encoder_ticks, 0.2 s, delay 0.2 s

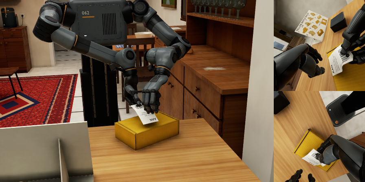R joints 79 26 -102 106 46 -63 -85, 514 90 142, 83 27 -50, -47 -15 -87, 0, tips 16 42 122, 24 52 124, 6 53 124, -13 48 121. L joints 28 43 -38 103 51 -55 -13, 605 130 153, 16 5 -99, -57 82 -5, 24, tips 17 -27 124, 25 -68 125, 6 -67 124, -14 -67 121. Torso joints 763. Base. Camera 1692 -204 589, -93 23 -30, 25 97 -3
2945,2344,888,3254,2574,1335,1079,0,16,42,122,24,52,124,6,53,124,-13,48,121,2367,2543,1612,3220,2625,1425,1897,24,17,-27,124,25,-68,125,6,-67,124,-14,-67,121,763,0,0,2048

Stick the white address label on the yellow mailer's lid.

2939,2357,876,3257,2561,1360,1054,0,22,72,106,22,32,115,6,43,119,-12,48,121,2354,2539,1607,3226,2605,1431,1910,23,17,-27,124,25,-68,125,6,-66,125,-15,-67,121,763,0,0,2048
